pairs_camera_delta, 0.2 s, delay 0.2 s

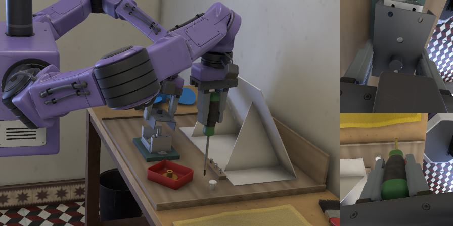R 90 8 1217, -7 94 35, -89 10 -45, 30. L -32 7 1594, -20 94 29, -93 -8 -37, 63. Base. Camera 1486, 7 -94 -34

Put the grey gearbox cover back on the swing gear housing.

R: position x=+0 y=+0 z=+0 grip=-30 | L: position x=-1 y=+20 z=+7 rotation rx=+0.5 ry=+0.0 rz=+0.1 grip=-10 | base forward=+0 left=+0 turn_left=+0.0
